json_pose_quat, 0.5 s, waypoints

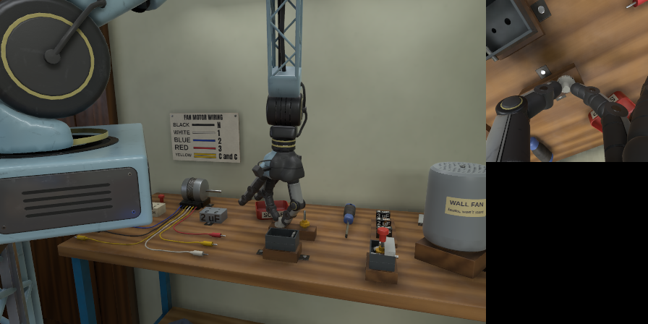R 504 341 56, -3 6 -100, -42 91 6, 13, tips 0 -20 176, 30 120 161, 0 16 178, -30 120 161. Base. Camera 170 -516 403, 26 94 -21, 96 -27 -3
{"arm": {"position": [0.504, 0.341, 0.056], "rotation": [0.009, 0.214, -0.976, -0.031], "gripper": 0.013, "thumb": [0.000, -0.020, 0.176], "index": [0.030, 0.120, 0.161], "middle": [0.000, 0.016, 0.178], "ring": [-0.030, 0.120, 0.161]}, "base": [0.000, 0.000, 0.000]}

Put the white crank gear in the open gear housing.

{"arm": {"position": [0.504, 0.341, 0.070], "gripper": 0.000, "thumb": [0.000, 0.000, 0.167], "index": [0.030, 0.119, 0.162], "middle": [0.000, -0.016, 0.162], "ring": [-0.030, 0.119, 0.162]}}
